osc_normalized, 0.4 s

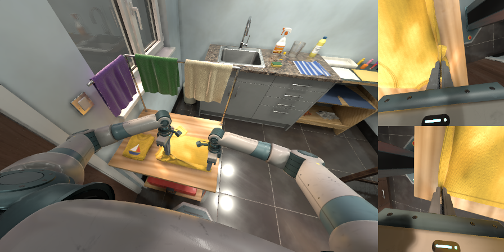R 426 -32 841, -27 0 -96, 96 1 -27, 5. L 437 232 898, -22 -4 -97, -97 5 22, 5. Base. Head 14 52. Camera 129 20 1619, 59 15 -79, 24 -97 0

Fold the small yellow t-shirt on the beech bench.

[0.064, 0.002, -0.017, 0.005, 0.097, 0.002, 0.89, 0.203, 0.004, -0.087, -0.035, 0.061, -0.164, 0.90, 0.000, 0.000, 0.000, 0.000, 0.000]
